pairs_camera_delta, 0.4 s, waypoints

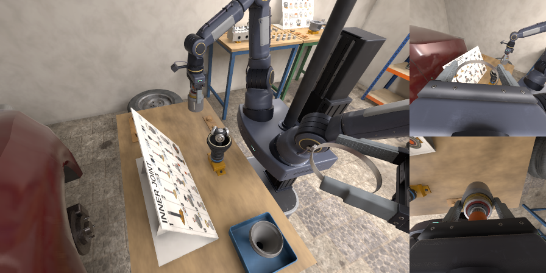R -42 -189 869, -3 70 71, -36 -68 65, 76. L 199 37 279, -79 -32 52, 60 -55 58, 92. Base. Camera 656, 4 -70 -71

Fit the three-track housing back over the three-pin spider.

R: position x=+50 y=+12 z=-164 rotation rx=-0.1 ry=-2.3 rz=-2.3 grip=-11 | L: position x=+0 y=+1 z=+0 grip=-12 | base forward=+0 left=+0 turn_left=+0.0
